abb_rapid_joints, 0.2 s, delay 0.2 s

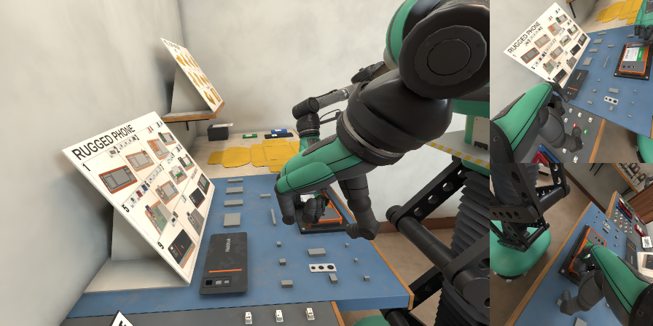R joints -3 68 -17 126 83 -68 -59, 293 -223 28, 0 -13 -99, -4 99 -13, 35, tips 15 12 112, 15 81 112, 6 43 74, -10 40 66, -22 39 59. L joints 13 52 -4 126 72 -80 -3, 401 201 164, -11 -11 -99, -75 66 1, 36, tips 15 -12 112, 15 -82 113, 7 -43 74, -10 -40 66, -22 -40 59. Torso joints 284. Base. Camera 485 481 349, 2 -95 -32, -100 1 -8
T_ROB_R: MoveAbsJ [-3.3,67.8,-16.6,126.2,82.5,-67.7,-59.1], vmax, fine, tool0;
T_ROB_R: g_MoveTo 35.3;
T_ROB_R: Set_thumb [15.1,11.8,111.7];
T_ROB_R: Set_index [15.2,80.8,112.5];
T_ROB_R: Set_middle [6.1,43.3,74.1];
T_ROB_R: Set_ring [-9.7,40.1,65.8];
T_ROB_R: Set_little [-21.6,38.8,59.1];
T_ROB_L: MoveAbsJ [12.5,52.0,-4.1,126.4,72.3,-79.5,-2.9], vmax, fine, tool0;
T_ROB_L: g_MoveTo 35.7;
T_ROB_L: Set_thumb [15.1,-12.0,111.7];
T_ROB_L: Set_index [15.3,-82.0,112.9];
T_ROB_L: Set_middle [6.5,-43.3,74.0];
T_ROB_L: Set_ring [-9.9,-39.8,66.0];
T_ROB_L: Set_little [-21.7,-39.5,59.0];
Set_torso [284.4];
Set_base [0.0,0.0,0.0];

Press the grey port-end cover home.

T_ROB_R: MoveAbsJ [-1.6,68.0,-16.1,126.8,83.5,-69.4,-57.9], vmax, fine, tool0;
T_ROB_R: g_MoveTo 36.9;
T_ROB_R: Set_thumb [14.7,11.9,111.7];
T_ROB_R: Set_index [14.2,83.8,113.5];
T_ROB_R: Set_middle [6.1,43.4,73.7];
T_ROB_R: Set_ring [-9.7,40.2,66.0];
T_ROB_R: Set_little [-21.4,38.8,59.1];
T_ROB_L: MoveAbsJ [12.5,52.0,-4.0,126.4,72.4,-79.6,-2.9], vmax, fine, tool0;
T_ROB_L: g_MoveTo 36.2;
T_ROB_L: Set_thumb [14.3,-11.6,112.0];
T_ROB_L: Set_index [15.2,-82.4,113.0];
T_ROB_L: Set_middle [6.5,-43.3,74.1];
T_ROB_L: Set_ring [-9.9,-39.9,66.1];
T_ROB_L: Set_little [-21.9,-39.6,58.7];
Set_base [-0.1,0.1,0.0];
